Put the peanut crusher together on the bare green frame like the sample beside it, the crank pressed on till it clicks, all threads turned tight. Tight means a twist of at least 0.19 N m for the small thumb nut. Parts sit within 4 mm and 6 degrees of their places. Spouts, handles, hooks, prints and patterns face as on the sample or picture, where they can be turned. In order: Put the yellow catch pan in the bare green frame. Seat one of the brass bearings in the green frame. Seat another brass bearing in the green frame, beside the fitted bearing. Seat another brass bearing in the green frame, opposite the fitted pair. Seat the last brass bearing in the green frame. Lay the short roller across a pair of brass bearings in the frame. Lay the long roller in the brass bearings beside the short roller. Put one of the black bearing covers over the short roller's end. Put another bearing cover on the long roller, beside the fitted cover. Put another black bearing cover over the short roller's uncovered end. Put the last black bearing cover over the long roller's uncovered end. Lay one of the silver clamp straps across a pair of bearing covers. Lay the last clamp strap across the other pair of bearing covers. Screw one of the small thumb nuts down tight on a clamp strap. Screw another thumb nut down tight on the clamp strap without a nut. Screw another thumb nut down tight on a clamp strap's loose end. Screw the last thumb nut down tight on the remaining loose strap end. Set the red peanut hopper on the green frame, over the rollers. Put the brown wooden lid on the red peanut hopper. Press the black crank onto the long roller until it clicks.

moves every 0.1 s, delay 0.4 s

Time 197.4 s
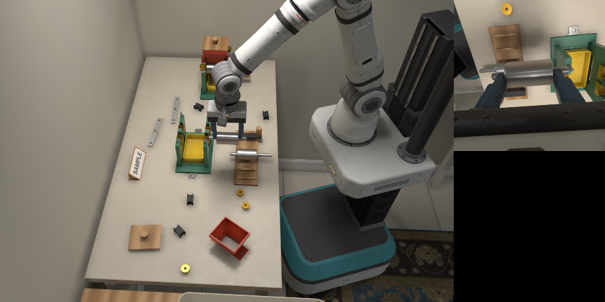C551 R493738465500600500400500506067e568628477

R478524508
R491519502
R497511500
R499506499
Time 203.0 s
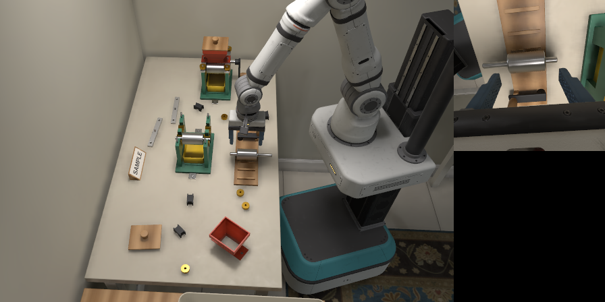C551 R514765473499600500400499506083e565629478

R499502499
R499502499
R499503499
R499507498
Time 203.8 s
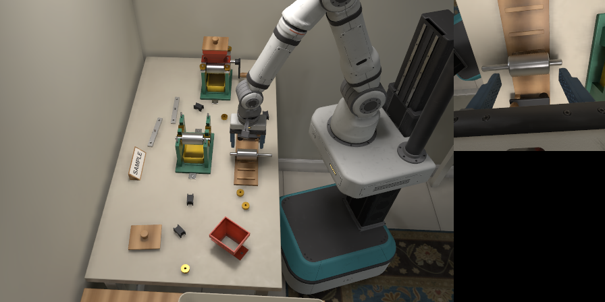C551 R515767473500600500400500506083e562631478

R500511499
R499507498
hold
hold
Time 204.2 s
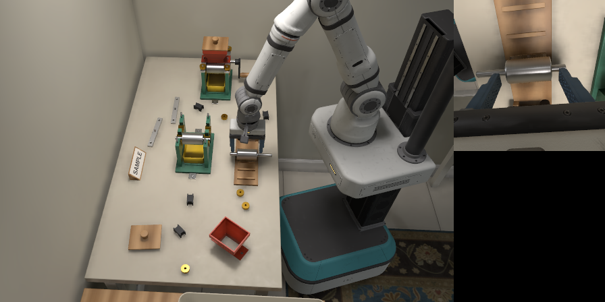C551 R515774474501600500400501506083e556634477

R500501499501500500460
R500501499501500500460
R500501498500500500460
R499501498500500500460
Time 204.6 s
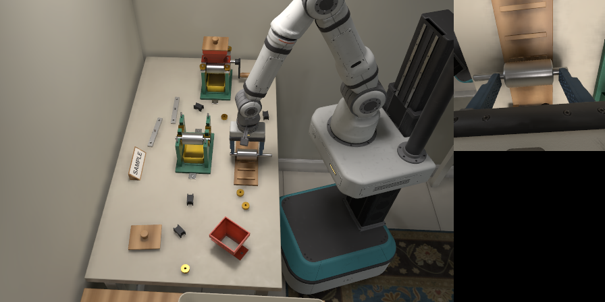C551 R515775473500600500400500506083e555634477

R499502499500500500460
R499502499500500500490
R499502499500500500490
R499502499500500500490
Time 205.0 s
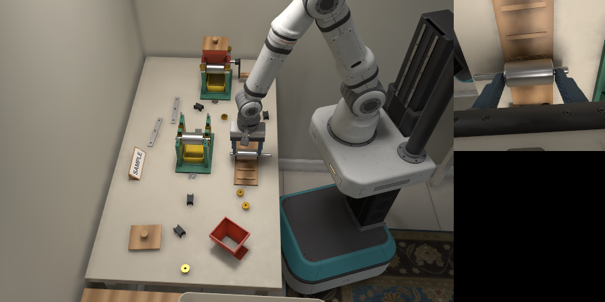C551 R515775473500600500400500506068e555634477

hold
hold
hold
hold
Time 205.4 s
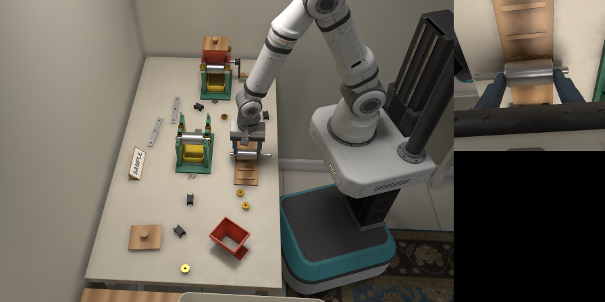C551 R515775473500600500400500506068e555634477

R499494499
R498484499
R494467500
R489454502
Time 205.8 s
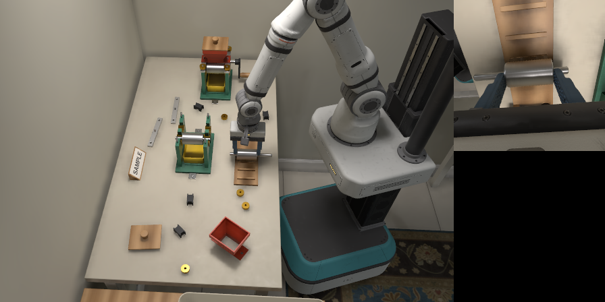C551 R515775473500600499400500506067e555634477

R476446506
R463448508
R450458510
R443469513
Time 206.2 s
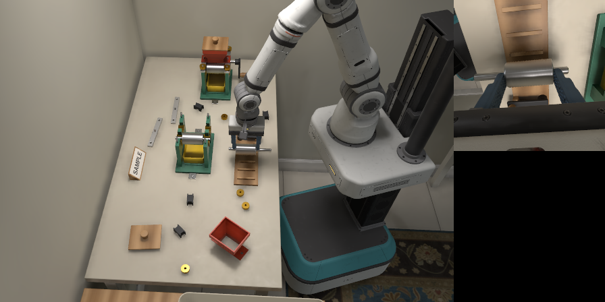C551 R513763474500600500400500506067e565629479

R440481516
R440491516
R450502512
R464509508
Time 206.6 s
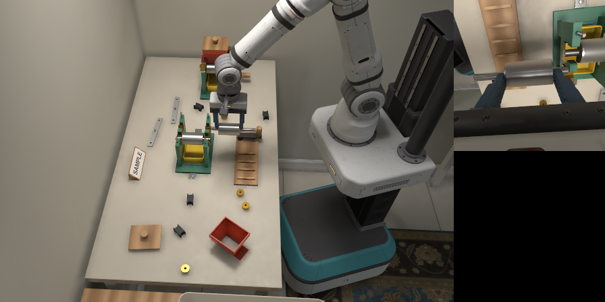C551 R494744479501600500400501506067e566629482

R481511504
R492508502
R498505499
R499503498
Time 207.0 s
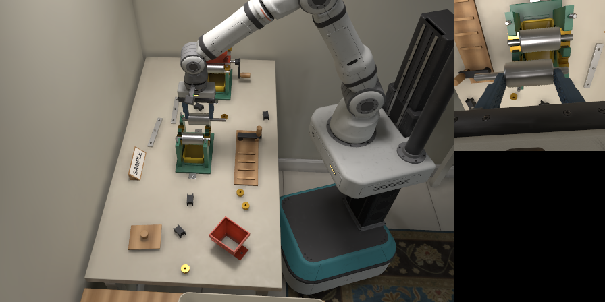C551 R473744485501600500400501506067e551636484

hold
hold
hold
R501499499
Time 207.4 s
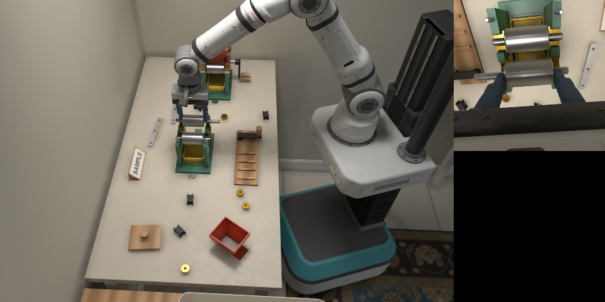C551 R471747486500600500400500506067e548638484

hold
hold
R499503498
R500506499
